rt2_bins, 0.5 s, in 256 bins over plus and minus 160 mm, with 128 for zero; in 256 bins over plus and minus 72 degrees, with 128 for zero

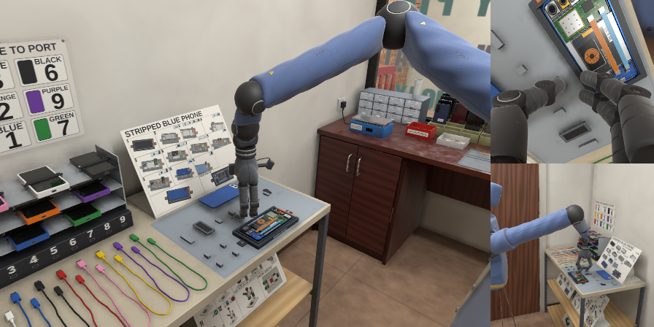R 780 -32 55, -1 0 -100, -86 51 1, 20, tips 0 -22 176, 15 21 178, -15 21 178. Base. Camera 84 557 636, 69 -58 -42, -65 -76 -1

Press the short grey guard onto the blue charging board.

0 146 137 127 127 128 188 221 128 128 128 128 128 128 128 128 128 128 128 128
